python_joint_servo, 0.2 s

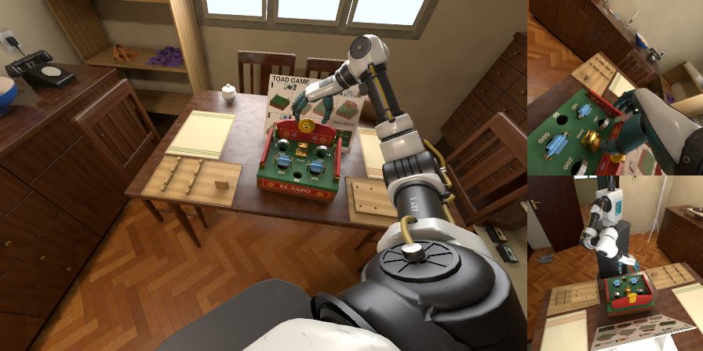R joints 40 56 85 85 -97 -48, 493 -469 288, 8 0 -100, 59 80 5, 70, tips 15 4 125, 21 89 126, 4 90 125, -13 90 121, -27 90 109. Torso joints 347. Base. Head -30 48. Camera 77 -45 684, 55 -33 -77, -50 -87 2
arm.servo_j([0.693, 0.980, 1.481, 1.478, -1.694, -0.841])
arm.gripper.move(0.070)
arm.move_thumb(0.015, 0.004, 0.125)
arm.move_index(0.021, 0.089, 0.126)
arm.move_middle(0.004, 0.090, 0.125)
arm.move_ring(-0.013, 0.090, 0.121)
arm.move_little(-0.027, 0.090, 0.109)
torso.move(0.347)
base.move(0.000, 0.000, 0.000)
head.move(-0.523, 0.840)

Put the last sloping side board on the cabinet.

finish()
